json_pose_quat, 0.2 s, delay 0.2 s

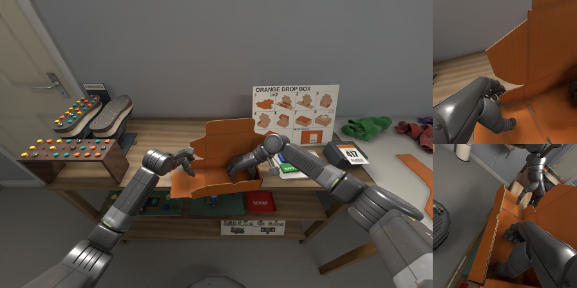R 501 -104 817, 0 0 -100, 8 100 0, 59, tips 15 9 125, 21 83 125, 4 83 125, -13 85 121, -27 87 109. L 543 104 835, 5 -41 -91, -99 -13 0, 56, tips 15 -11 124, 21 -82 125, 4 -82 125, -13 -83 121, -28 -85 109. Base. Head 0 42. Camera 86 0 1409, 73 0 -69, 0 -100 0
{"right": {"position": [0.501, -0.104, 0.817], "rotation": [0.001, 0.041, 0.999, 0.000], "gripper": 0.059, "thumb": [0.015, 0.009, 0.125], "index": [0.021, 0.083, 0.125], "middle": [0.004, 0.083, 0.125], "ring": [-0.013, 0.085, 0.121], "little": [-0.027, 0.087, 0.109]}, "left": {"position": [0.543, 0.104, 0.835], "rotation": [0.141, 0.735, -0.644, 0.159], "gripper": 0.056, "thumb": [0.015, -0.011, 0.124], "index": [0.021, -0.082, 0.125], "middle": [0.004, -0.082, 0.125], "ring": [-0.013, -0.083, 0.121], "little": [-0.028, -0.085, 0.109]}, "base": [0.000, 0.000, 0.000], "head": [0.002, 0.731]}

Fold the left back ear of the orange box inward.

{"right": {"position": [0.499, -0.106, 0.806], "rotation": [-0.002, 0.041, 0.999, -0.007], "gripper": 0.062, "thumb": [0.015, 0.009, 0.124], "index": [0.020, 0.088, 0.125], "middle": [0.004, 0.086, 0.126]}, "left": {"position": [0.492, 0.089, 0.832], "rotation": [0.144, 0.734, -0.643, 0.162], "index": [0.021, -0.082, 0.126], "little": [-0.027, -0.084, 0.109]}}
